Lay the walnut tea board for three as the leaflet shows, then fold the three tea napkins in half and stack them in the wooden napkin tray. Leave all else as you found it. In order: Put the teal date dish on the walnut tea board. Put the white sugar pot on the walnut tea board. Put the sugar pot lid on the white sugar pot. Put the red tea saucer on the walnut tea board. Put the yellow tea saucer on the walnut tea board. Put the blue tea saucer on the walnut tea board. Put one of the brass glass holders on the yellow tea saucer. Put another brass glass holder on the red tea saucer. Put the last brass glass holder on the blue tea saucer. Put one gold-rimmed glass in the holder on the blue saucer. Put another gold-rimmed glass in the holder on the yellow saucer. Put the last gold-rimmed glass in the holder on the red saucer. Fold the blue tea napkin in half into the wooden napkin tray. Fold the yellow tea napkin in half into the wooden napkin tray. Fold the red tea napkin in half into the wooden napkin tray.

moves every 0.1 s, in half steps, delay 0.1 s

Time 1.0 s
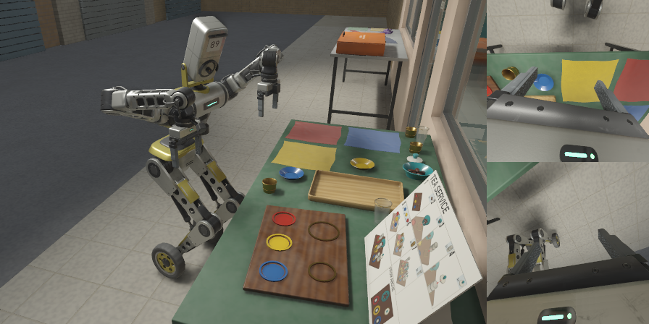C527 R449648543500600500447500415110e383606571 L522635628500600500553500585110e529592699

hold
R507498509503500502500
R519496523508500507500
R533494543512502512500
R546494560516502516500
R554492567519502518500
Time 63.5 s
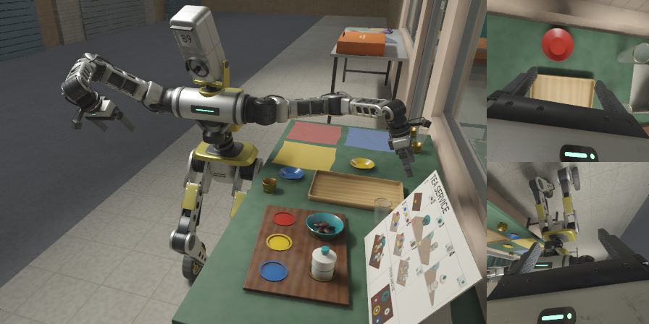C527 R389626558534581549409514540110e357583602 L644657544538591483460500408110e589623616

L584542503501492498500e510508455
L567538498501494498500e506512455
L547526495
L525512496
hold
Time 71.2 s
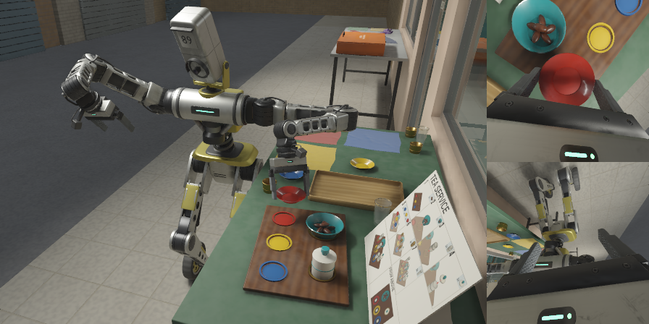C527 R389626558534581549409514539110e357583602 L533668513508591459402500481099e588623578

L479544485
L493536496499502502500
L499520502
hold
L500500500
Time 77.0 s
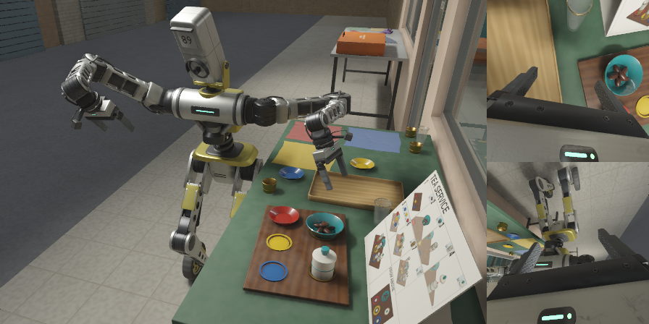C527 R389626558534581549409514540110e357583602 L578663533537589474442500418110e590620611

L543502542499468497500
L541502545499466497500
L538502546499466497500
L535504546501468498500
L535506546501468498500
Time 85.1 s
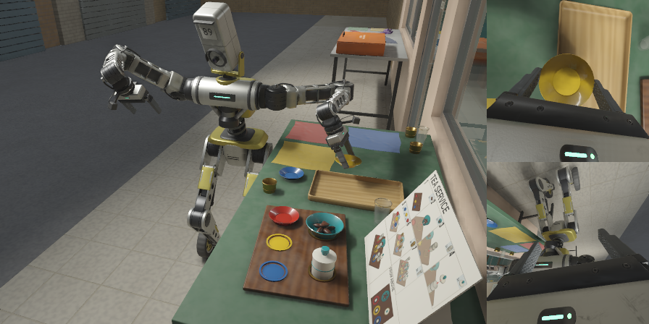C527 R403625602534581549409514539110e371583646 L597667576545586476454500411096e605621655

L450496443500534500500
L450496443499534502500
L452498444499532502500
L452498444500532500500
L450498443500532500500
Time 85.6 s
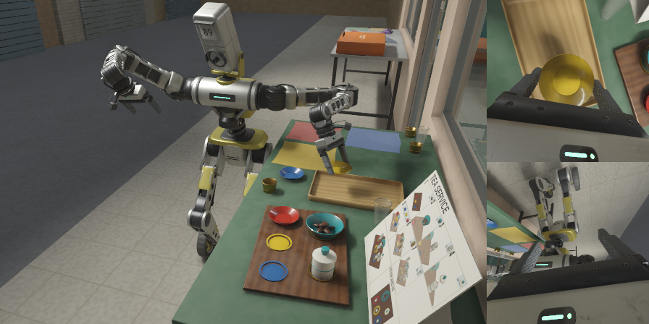C527 R403626602534581549409514539110e371583646 L584667560535587464428500430096e606621641

L446498442497528501500
L446498442498524499500
L444498441500522500500
L442500440500522500500
L441500442500522500500
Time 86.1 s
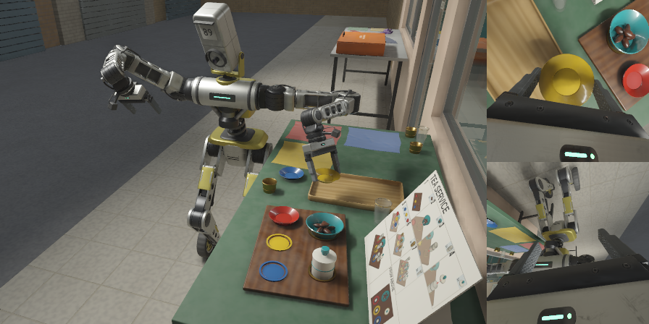C527 R403626602534581549409514539110e371583646 L569666544525587457413500450096e603623624

L441500442499522502500
L441500442499522502500e475504441
L442502445498522499500e472502442
L440502444498522499500e469502442
L440502444500520500500e465502442
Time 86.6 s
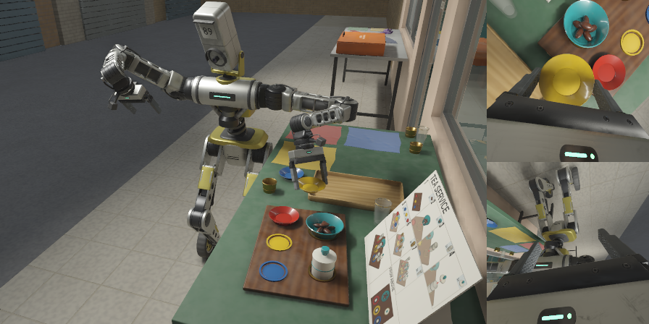C527 R403626602534581549409514539110e371583646 L552667528515587452405500470096e596625607

L440500444499520502500
L440502444499522502500
L440502444498522499500
L439502446498522499500
L439500446500522500500
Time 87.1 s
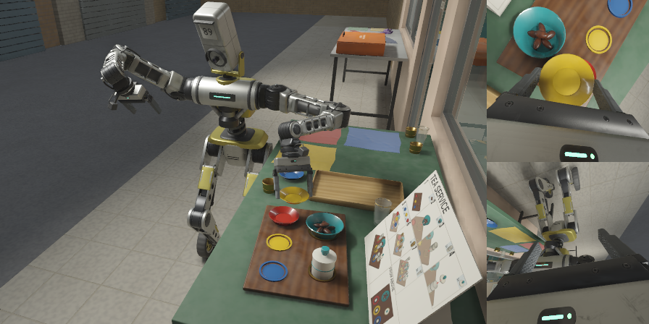C527 R403626602534581549409514539110e371583646 L536668512505586450401500489096e585626592

L443500448500520500500
L454500456499516502500
L467500469499512502500
L484500484
L496500495498502499500
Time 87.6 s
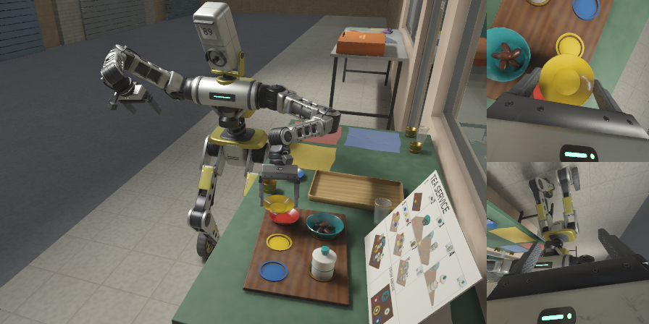C527 R403626602534581549409514539110e371583646 L523668501497587450400499505096e574627582

hold
hold
hold
L501502491
L500506477
L499510462
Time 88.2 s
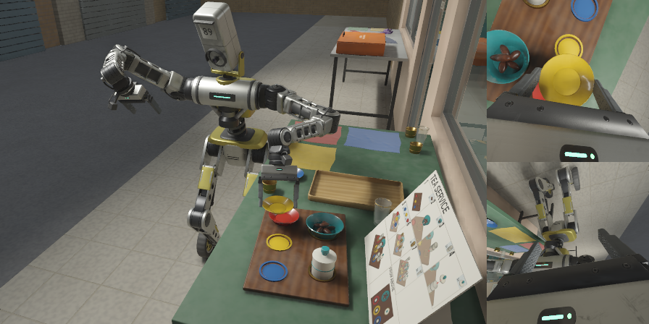C527 R403626602534581549409514539110e371583646 L523668500497586449400500505096e573627581

L500510453
L502510450
L500512449
L500514449
L499516451
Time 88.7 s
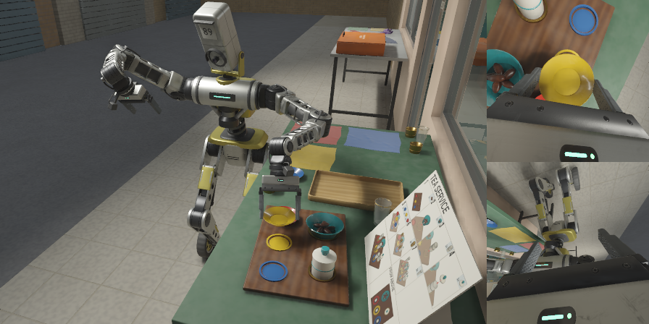C527 R403626602534581549409514539110e371583646 L523671487497586450400500505096e563628576

L500526461
L500536472
L501534487
L499526497
L500514500
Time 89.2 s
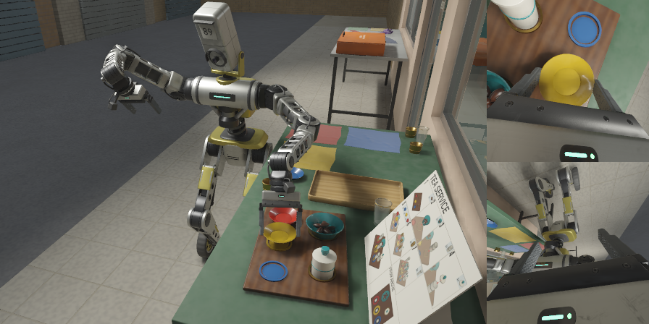C527 R403626602534581549409514539110e371583646 L523679478497586450400500505096e553631572

hold
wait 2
L500500500
L500502500
L500504500
L500504500
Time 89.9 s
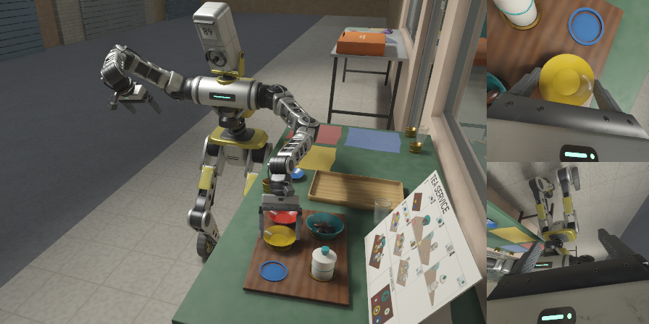C527 R403626602534581549409514539110e371583646 L523681478497586449400500505096e553632572

L500504500
L500504500
L500504500
L500504500
L500504500
